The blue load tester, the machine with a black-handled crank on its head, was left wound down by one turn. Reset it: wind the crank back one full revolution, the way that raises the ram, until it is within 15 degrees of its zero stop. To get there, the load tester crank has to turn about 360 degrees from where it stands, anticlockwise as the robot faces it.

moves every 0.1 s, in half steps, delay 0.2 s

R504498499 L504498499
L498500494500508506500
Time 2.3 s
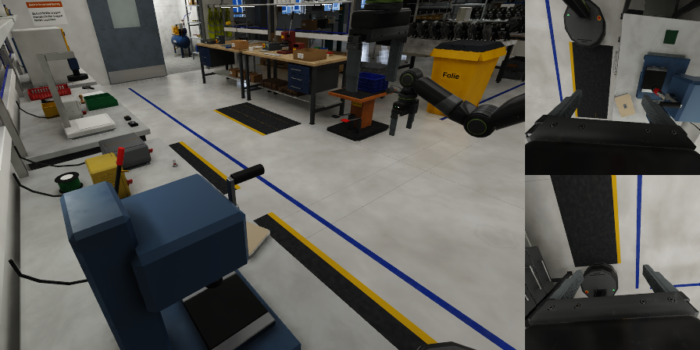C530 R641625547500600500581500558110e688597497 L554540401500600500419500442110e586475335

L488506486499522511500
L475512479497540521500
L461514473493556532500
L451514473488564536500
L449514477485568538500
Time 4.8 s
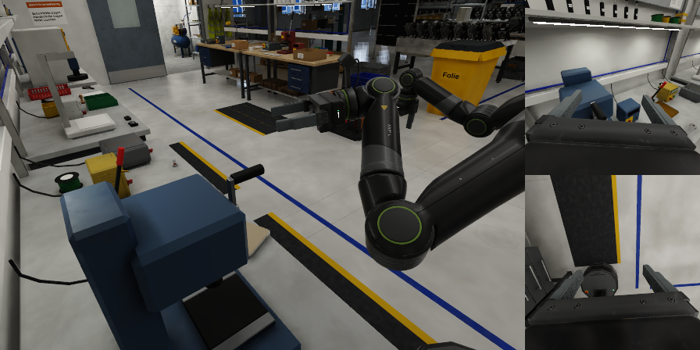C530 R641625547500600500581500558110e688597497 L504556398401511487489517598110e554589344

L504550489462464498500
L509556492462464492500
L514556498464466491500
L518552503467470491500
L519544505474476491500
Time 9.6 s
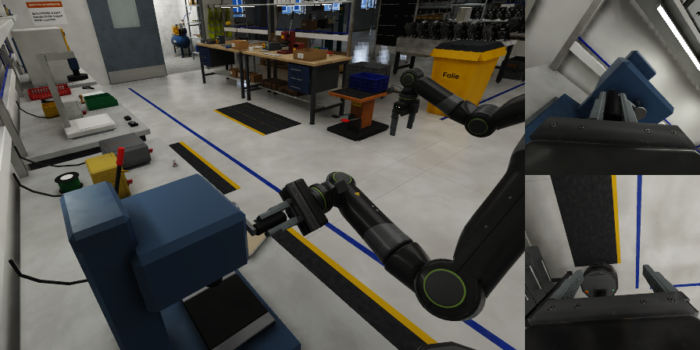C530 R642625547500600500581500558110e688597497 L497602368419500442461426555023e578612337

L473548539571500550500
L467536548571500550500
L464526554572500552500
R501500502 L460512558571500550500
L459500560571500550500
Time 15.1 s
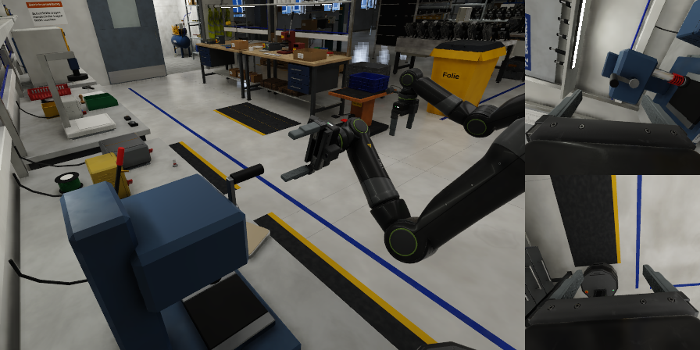C530 R641625547500600500581500558110e688597497 L512578401419501442487597519110e581619376

done
